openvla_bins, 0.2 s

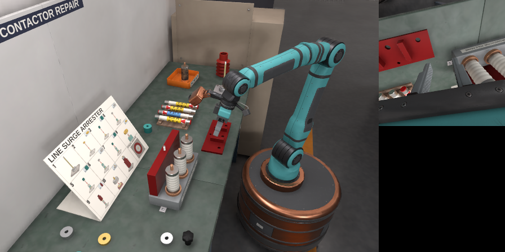R 119 19 1200, -28 83 49, -21 44 -87, 40. Camera 878, -1 -80 -60

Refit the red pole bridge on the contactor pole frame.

140 123 163 146 131 134 94
